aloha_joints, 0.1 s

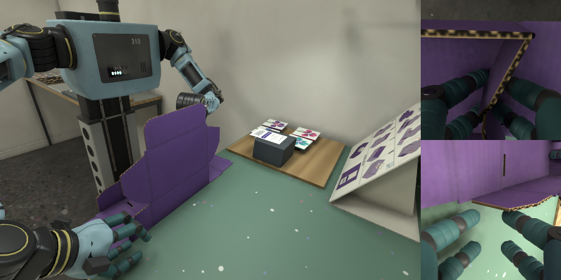R joints 71 55 -98 61 146 -71 -107, 513 -274 36, -1 77 -64, -1 64 77, 20, tips 18 -18 131, 19 18 131, -19 18 131, -19 -18 131. L joints 43 10 -61 93 45 -102 -24, 414 -17 17, 0 -7 -100, -2 100 -7, 0, tips 18 6 130, 19 -9 131, -19 -7 130, -19 8 130. Torso joints 697. Base. Camera 803 -405 416, -55 70 -45, 77 63 3
[0.756, 0.169, -1.064, 1.630, 0.779, -1.782, -0.421, 0.00, 0.018, 0.006, 0.130, 0.019, -0.009, 0.131, -0.019, -0.007, 0.130, -0.019, 0.008, 0.130, 1.246, 0.961, -1.704, 1.058, 2.556, -1.233, -1.870, 0.17, 0.018, -0.018, 0.131, 0.019, 0.018, 0.131, -0.019, 0.018, 0.131, -0.019, -0.018, 0.131, 0.697, 0.000, 0.000, 0.000]

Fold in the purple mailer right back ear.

[0.744, 0.166, -1.075, 1.601, 0.771, -1.751, -0.434, 0.00, 0.019, 0.002, 0.129, 0.019, 0.002, 0.127, -0.019, 0.001, 0.127, -0.019, -0.002, 0.127, 1.195, 1.096, -1.673, 1.274, 2.536, -1.151, -1.848, 0.18, 0.019, -0.017, 0.130, 0.019, 0.018, 0.131, -0.019, 0.018, 0.131, -0.019, -0.018, 0.131, 0.695, 0.000, 0.000, 0.000]
